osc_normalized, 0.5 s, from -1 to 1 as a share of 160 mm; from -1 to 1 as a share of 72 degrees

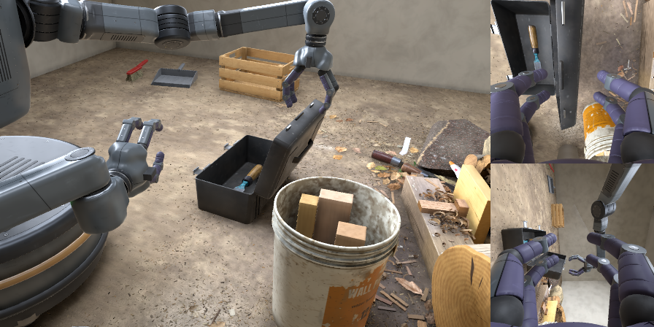R 422 121 397, -18 98 0, 0 0 100, 52, tips 22 -36 176, 22 35 176, -22 35 176, -22 -36 176. L 709 588 375, 0 1 -100, 99 -14 0, 85, tips 22 52 176, 22 -52 175, -22 -52 176, -22 51 175. Camera 871 -639 814, -24 85 -47, 95 30 4

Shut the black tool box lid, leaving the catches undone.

[0.000, 0.000, 0.000, 0.000, 0.000, 0.000, 0.31, 0.000, 0.000, 0.000, 0.000, 0.000, 0.000, 0.000, 0.000, 0.000, 0.000, 0.000, 0.000, -0.030, 0.004, -0.309, 0.000, 0.000, 0.000, -0.13, 0.000, 0.000, 0.000, 0.000, 0.000, 0.000, 0.000, 0.000, 0.000, 0.000, 0.000, 0.000]
